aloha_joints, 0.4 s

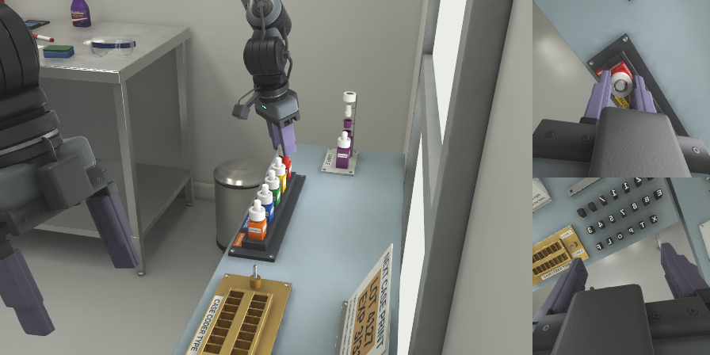R joints -19 -4 4 127 9 -87 -14, 380 -275 272, 34 -1 -94, 0 -100 0, 94. L joints -27 57 -22 105 -32 -53 138, 217 428 97, 10 23 -97, 88 -48 -3, 27. Torso joints 759. Base. Camera 713 -544 586, -43 78 -46, 87 49 1
[-0.473, 0.993, -0.392, 1.833, -0.555, -0.929, 2.412, 0.29, -0.338, -0.065, 0.075, 2.211, 0.152, -1.520, -0.250, 1.00, 0.759, 0.000, 0.000, 0.000]

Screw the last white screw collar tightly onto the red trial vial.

[-0.469, 0.991, -0.395, 1.823, -0.549, -0.923, 2.405, 0.16, -0.337, -0.066, 0.076, 2.211, 0.152, -1.520, -0.251, 1.00, 0.759, 0.000, 0.000, 0.000]
